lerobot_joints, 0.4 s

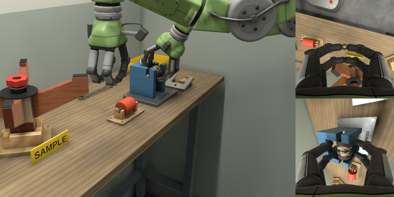R joints -36 -34 60 76 134 93 10, 463 -11 100, 50 -1 -87, -87 2 -50, 55, tips 18 -37 147, 18 34 146, -18 34 146, -18 -34 146. L joints 27 -37 86 63 120 148 14, 390 353 181, 0 0 -100, -18 98 0, 8, tips 18 11 130, 18 -13 130, -18 -6 130, -18 6 129. Torso joints 779. Base. Camera -32 922 447, 45 -80 -39, -87 -50 3
{"right_j1.pos": -36.2, "right_j2.pos": -33.9, "right_j3.pos": 60.1, "right_j4.pos": 75.7, "right_j5.pos": 134.2, "right_j6.pos": 93.0, "right_j7.pos": 9.5, "right_grip.pos": 44, "right_thumb_x.pos": 18.4, "right_thumb_y.pos": -36.6, "right_thumb_z.pos": 146.6, "right_index_x.pos": 18.4, "right_index_y.pos": 34.3, "right_index_z.pos": 146.2, "right_middle_x.pos": -18.4, "right_middle_y.pos": 34.5, "right_middle_z.pos": 146.5, "right_ring_x.pos": -18.4, "right_ring_y.pos": -34.2, "right_ring_z.pos": 146.1, "left_j1.pos": 26.6, "left_j2.pos": -37.0, "left_j3.pos": 86.4, "left_j4.pos": 63.1, "left_j5.pos": 119.8, "left_j6.pos": 147.8, "left_j7.pos": 13.7, "left_grip.pos": 6, "left_thumb_x.pos": 18.2, "left_thumb_y.pos": 11.0, "left_thumb_z.pos": 130.5, "left_index_x.pos": 18.4, "left_index_y.pos": -12.9, "left_index_z.pos": 130.2, "left_middle_x.pos": -18.4, "left_middle_y.pos": -5.9, "left_middle_z.pos": 129.5, "left_ring_x.pos": -18.4, "left_ring_y.pos": 5.9, "left_ring_z.pos": 129.5, "t1.pos": 779.4, "forward.pos": 0.0, "left.pos": 0.0, "turn_left.pos": 0.0}

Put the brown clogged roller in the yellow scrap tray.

{"right_j1.pos": -35.9, "right_j2.pos": -33.1, "right_j3.pos": 59.1, "right_j4.pos": 75.0, "right_j5.pos": 134.7, "right_j6.pos": 91.8, "right_j7.pos": 10.0, "right_grip.pos": 45, "right_thumb_x.pos": 18.4, "right_thumb_y.pos": -35.4, "right_thumb_z.pos": 146.4, "right_index_x.pos": 18.4, "right_index_y.pos": 36.8, "right_index_z.pos": 146.5, "right_middle_x.pos": -18.4, "right_middle_y.pos": 36.5, "right_middle_z.pos": 146.3, "right_ring_x.pos": -18.4, "right_ring_y.pos": -36.9, "right_ring_z.pos": 146.4, "left_j1.pos": 26.6, "left_j2.pos": -37.0, "left_j3.pos": 86.5, "left_j4.pos": 63.1, "left_j5.pos": 119.8, "left_j6.pos": 147.8, "left_j7.pos": 13.7, "left_grip.pos": 0, "left_thumb_x.pos": 18.2, "left_thumb_y.pos": 5.5, "left_thumb_z.pos": 127.3, "left_index_x.pos": 17.4, "left_index_y.pos": -4.9, "left_index_z.pos": 126.2, "left_middle_x.pos": -18.4, "left_middle_y.pos": 0.2, "left_middle_z.pos": 126.1, "left_ring_x.pos": -18.4, "left_ring_y.pos": -0.2, "left_ring_z.pos": 126.0, "t1.pos": 779.4, "forward.pos": 0.0, "left.pos": 0.0, "turn_left.pos": 0.0}
